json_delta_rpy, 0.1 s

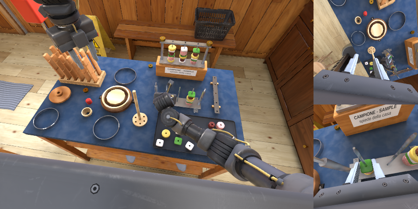R 616 16 65, 71 -2 -70, -3 -100 0, 36. L 465 280 421, 0 0 -100, 78 -62 0, 44. Base. Head 7 58. Camera 117 8 756, 53 6 -85, 12 -99 0

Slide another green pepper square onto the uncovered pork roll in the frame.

{"right": {"position": {"x": 0.0, "y": 0.0, "z": 2.4}, "grip": 0.27}}
